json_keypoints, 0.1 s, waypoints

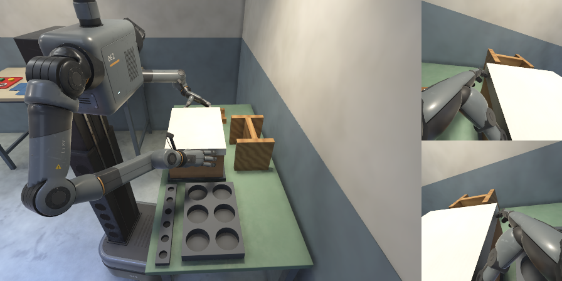R 356 36 176, -15 75 -64, 99 14 -7, 96, tips 17 -37 106, 32 130 106, 6 131 107, -21 131 104. L 284 403 177, 15 -76 -64, -97 -25 7, 96, tips 17 37 106, 32 -130 106, 6 -131 107, -20 -130 104. Base. Camera 527 -693 832, -11 78 -61, 99 15 1
{"right": {"points": [373.9, -54.5, 252.3, 298.4, 27.9, 179.8, 413.0, 44.1, 171.6], "thumb": [16.8, -37.1, 106.0], "index": [31.8, 130.0, 106.2], "middle": [5.6, 131.4, 107.5], "ring": [-20.5, 130.7, 103.6]}, "left": {"points": [265.5, 493.3, 253.8, 227.6, 388.0, 181.6, 339.6, 417.2, 173.3], "thumb": [16.7, 37.1, 106.0], "index": [31.8, -129.8, 106.0], "middle": [5.6, -131.2, 107.4], "ring": [-20.5, -130.5, 103.9]}, "base": [0.0, 0.0, 0.000]}

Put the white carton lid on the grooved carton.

{"right": {"points": [373.2, -51.7, 251.2, 297.3, 30.1, 178.3, 411.8, 46.6, 169.9], "thumb": [19.2, -37.2, 106.0], "index": [31.8, 129.8, 106.7], "middle": [5.6, 130.6, 107.3], "ring": [-20.5, 130.9, 103.5]}, "left": {"points": [266.5, 489.3, 253.2, 228.3, 385.3, 179.1, 340.3, 414.4, 171.4], "thumb": [20.1, 38.0, 106.0], "index": [31.9, -128.2, 107.1], "middle": [5.6, -131.6, 107.2], "ring": [-20.5, -130.6, 103.8]}, "base": [0.2, 0.0, 0.000]}
